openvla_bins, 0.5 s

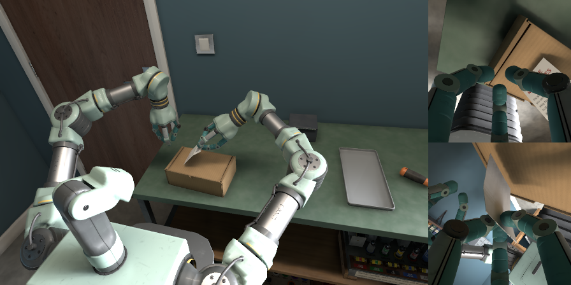R -44 6 968, -75 54 38, 28 78 -56, 0, tips 0 -6 146, 8 5 146, -6 4 147. L -170 -10 1018, 9 79 61, 78 -43 45, 16, tips 0 16 146, 14 -8 146, -14 -8 146. Base. Camera 1580, -9 -79 -61

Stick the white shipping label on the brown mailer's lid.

143 153 140 128 128 128 0 128 128 128 128 128 128 128 128 128 187 167 131 128 128 128 29 128 128 128 128 128 128 128 128 128 128 128 128
